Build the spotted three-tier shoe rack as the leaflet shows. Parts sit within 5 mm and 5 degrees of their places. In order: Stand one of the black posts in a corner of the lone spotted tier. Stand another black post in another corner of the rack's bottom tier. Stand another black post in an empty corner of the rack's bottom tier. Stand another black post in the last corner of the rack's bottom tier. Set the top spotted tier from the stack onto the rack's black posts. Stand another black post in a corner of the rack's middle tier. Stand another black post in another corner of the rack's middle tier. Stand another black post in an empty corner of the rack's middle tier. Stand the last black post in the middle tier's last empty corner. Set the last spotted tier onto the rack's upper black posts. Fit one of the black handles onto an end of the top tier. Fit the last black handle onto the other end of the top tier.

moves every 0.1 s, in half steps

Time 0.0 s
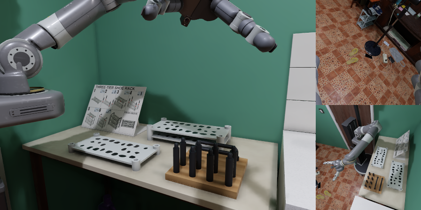C511 R522486333501550413410463478152t500408676i530590678m500590678r470590678e455439465

hold
Ri500503499r500503499
Ri500513494r500513494
Ri500520490r500520490
Ri500527483r500527483
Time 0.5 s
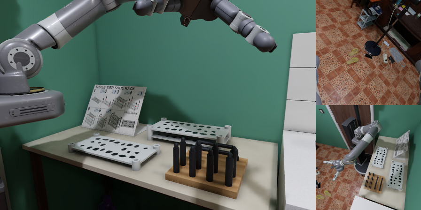C511 R522486333501550413410463478152t500408676i530606671m500590678r470606671e455439465

Ri500521485r500521485
Ri500514489r500514489
Ri500507494r500507494
hold
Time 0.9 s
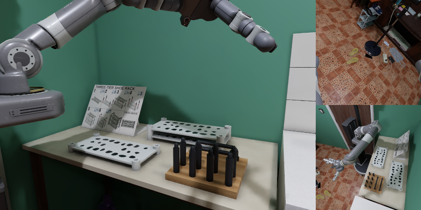C511 R522486333501550413410463478152t500407676i530624657m500590678r470624657e455439465

Rt500501500m500499500
R499502504502498501500t500509500m500491500
R496508511504496501500t500512500m500488500
R493512519508490501500t500511499m500489499
R492518523514484503500t500509499m500490499
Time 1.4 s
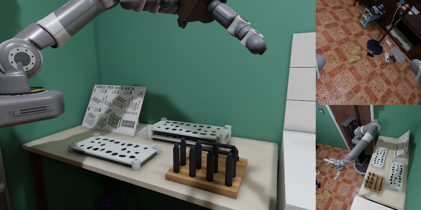C511 R521487335504553415411463473136t500419676i530625657m500578678r470625657e452436465

R489520524518480504500t500507500m500489500
R490520522518478502500t500507500m500488500
R492520523520476503500t500507500m500488500
R491520524520474505500t500507500m500488500
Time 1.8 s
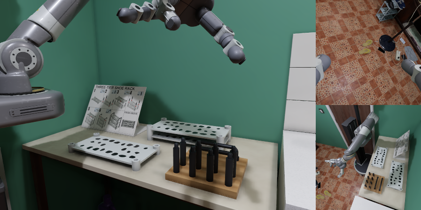C511 R519492341516564425418466454113t500427676i530625657m500564678r470625657e440423459

R494518523518474502500t500508500m500488500
R494518521518476502500t500508499m500488500
R494518521520476505500t500509500m500488500
R494516521518474504500t500509500m500488500
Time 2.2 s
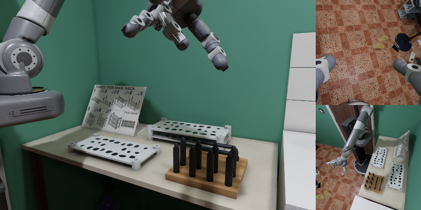C511 R519497346527574439430471434090t500436676i530625657m500549678r470625657e428411447

R496516522518472502500t500510500m500488500
R496516524518474502500t500510500m500488500
R496516524516474502500t500510500m500488500
R499516525515472501500t500510500m500495500
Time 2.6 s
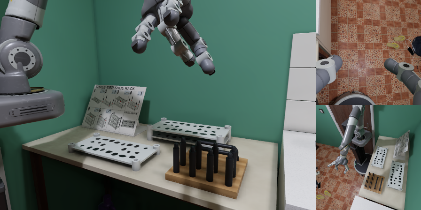C511 R518501352537581455446479418064t500447676i530625657m500535678r470625657e417404432

R497514526515472499500t500511500m500495500
R497514526515474499500t500512500m500496500
R498514525513474500500t500512500
R498514525511476500500t500512500
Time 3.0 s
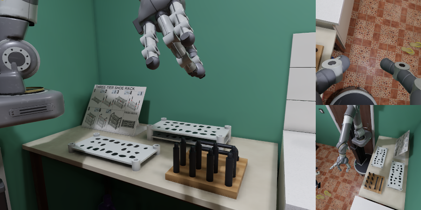C511 R518504358545585472465488407046t500459676i530625657m500529678r470625657e411402423

R497514526510476497500t500503499m500495499
R497514526510476497500t500508498i500495504m500486496r500495504
R495514526508478496500t500502500i500500501m500499500r500500501
R497516526508478496500t500508499i500497502m500495499r500497502
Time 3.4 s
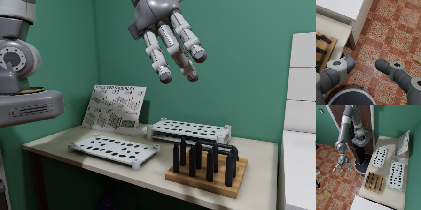C511 R517508364550585486481495402030t500467675i530622659m500521676r470622659e408402419

R496516528508478496500t500502501i500502498m500508502r500502498
R494518528506478496500
R494520530504478495500i500503498r500503498
R493520531506478494500
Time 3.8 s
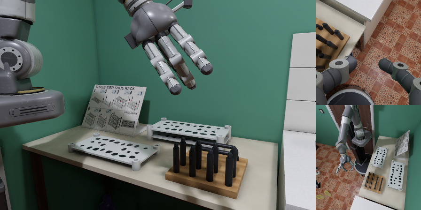C511 R516512371554584498498499400035t500469676i530624657m500528678r470624657e409402418

R492522533506478494500
R492524533505480493500
R492526535505480493500
R489528536503478491500
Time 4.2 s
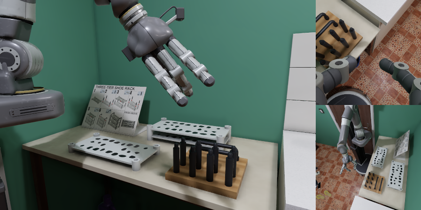C511 R515517379558581511514503401036t500469676i530625657m500528678r470625657e410402417

R487528536503478491500
R486530538503480491500
R486532540503480491500
R486534540503480491500
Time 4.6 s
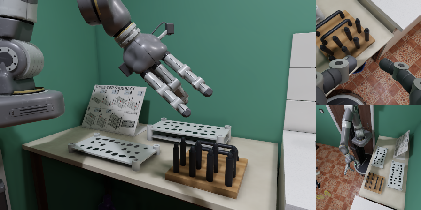C511 R512524387561576522530503405036t500469676i530625657m500528678r470625657e413403416

R485538541503480491500
R483540543503480491500
R482542545504480489500
R479546546504480489500
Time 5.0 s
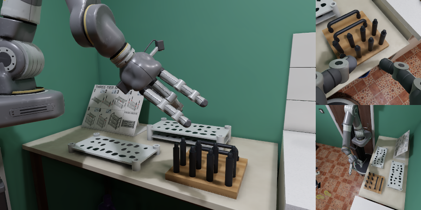C511 R509532397563571533544503410036t500469676i530625657m500528678r470625657e421405415

R480550550504478489500
R480552550504478489500
R480554550505480491500
R481554548505482491500
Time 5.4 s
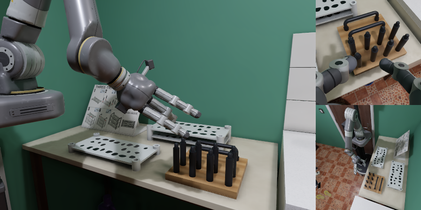C511 R504544409562564545558501419036t500469676i530625657m500528678r470625657e435411413

R488546538503486492500
R496532524501492496500
R497516514
R500504506
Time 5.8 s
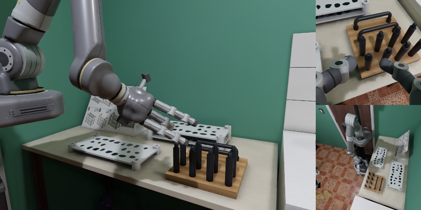C511 R503551415561561550564500423036t500469676i530625657m500528678r470625657e444416412

hold
hold
R501502498
R503512499
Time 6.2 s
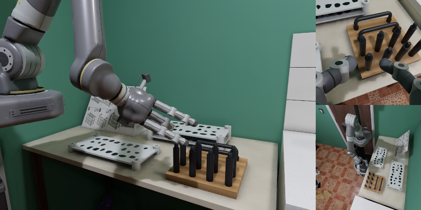C511 R503551415561562550564500423036t500469676i530625657m500528678r470625657e444417412

R504528501
R511552504
R519570507501500498500
R527574514
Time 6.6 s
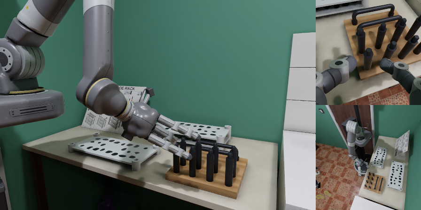C511 R506564416561561551564500423036t500469676i530625657m500528678r470625657e455426410

R531568520500500500500
R529556525
R527542525t500505500m500496500
R523530519t500512500m500489500
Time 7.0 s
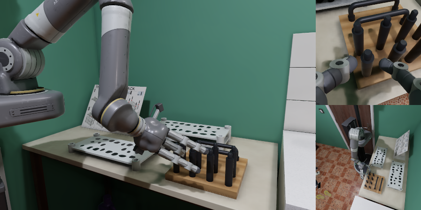C511 R513576422560561551565500424031t500471676i530625657m500526678r470625657e467437411

R516520514t500506498i500498502m500492498r500498502
R507510509t500503500i500499500m500498500r500499500
Rt500502500m500499500
Rt500510497i500498501m500487496r500498501
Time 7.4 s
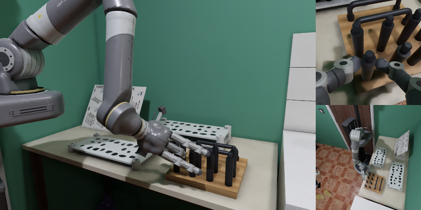C511 R514578423561561551564500423021t500476676i530621660m500521678r470621660e469440413

Rt500517494i500498502m500475490r500498502
Rt500520491i500496504m500470486r500496504
Rt500518492i500494504m500473487r500494504
R501498498t500518493i500493505m500474489r500493505
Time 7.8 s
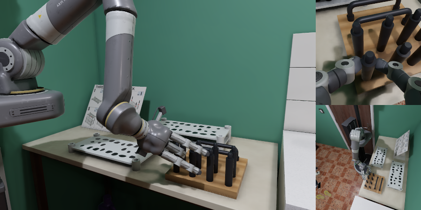C511 R514578423561561551564500423016t500479675i530613666m500519677r470613666e469440413

R500490500t500517493i500492505m500475489r500492505
R500480500t500516494i500492505r500492505
R498470499i500492505m500476490r500492505
R496466501500498500500i500493504r500493504
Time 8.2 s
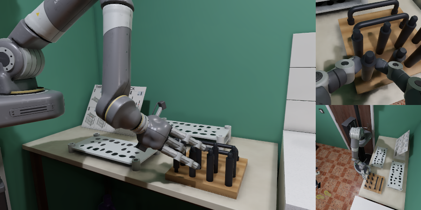C511 R514574423561561551564500423016t500479675i530605672m500519677r470605672e466436414

R484466509500494500500
R467468520500488500500i500496502r500496502
R445474534500478500500i500497501r500497501
R428480546502468501500i500497501m500477490r500497501e475476487
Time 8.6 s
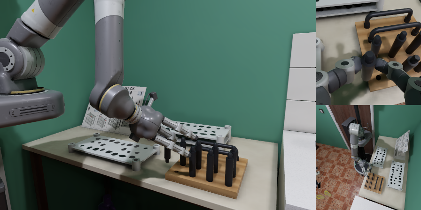C511 R505566429553561558574500432016t500479675i530599675m500519677r470599675e460429414

R424484551502462501500i500497501r500497501
R425488554500462500500t500515494i500496501r500496501
R431494556500462500500
R437498558502462501500
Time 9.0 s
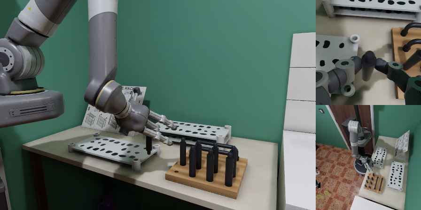C511 R490564440538562569588499453016t500479675i530594676m500519677r470594676e456426414

R442500556502462501500
R446500557502462501500
R447500560500460500500
R451500561500462500500
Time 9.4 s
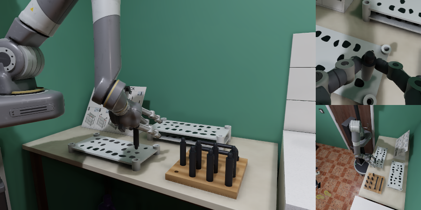C511 R477564453516561577598499480016t500479675i530594676m500519677r470594676e456425417

R453502560501462503500
R455502560499462502500
R456502563500462500500
R453502566500464500500
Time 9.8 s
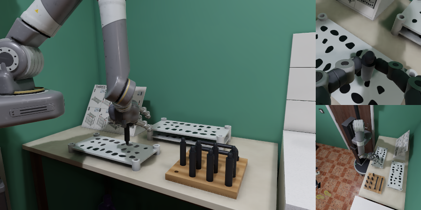C511 R465565469490561578599500513016t500479675i530594676m500519677r470594676e456425425

R453500566500464500500
R452500568500462500500
R452500570500464500500
R447500570500464500500
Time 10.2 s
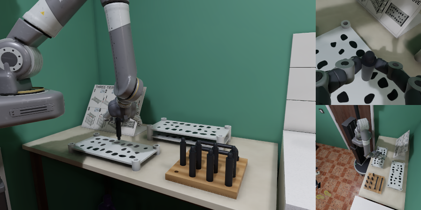C511 R453565484468561572592500540016t500479675i530594676m500519677r470594676e455426435

R444500573500464500500
R441498575500464500500
R436498577500464500500
R430498577500464500500
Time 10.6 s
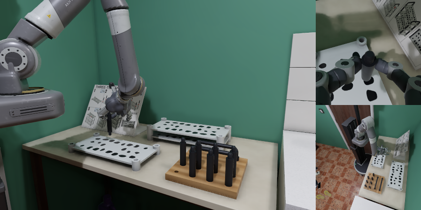C511 R439565501449562560576500564016t500479675i530594676m500519677r470594676e452426447

R428498576500464500500
R427498574502466501500
R432500565502472501500e478510556
R442504554500478500500
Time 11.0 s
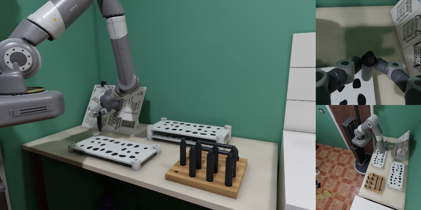C511 R423565516436561546558500581016t500479675i530594676m500519677r470594676e447428460

R457508538500484500500
R473508522500490500500
R490504511
R497502503
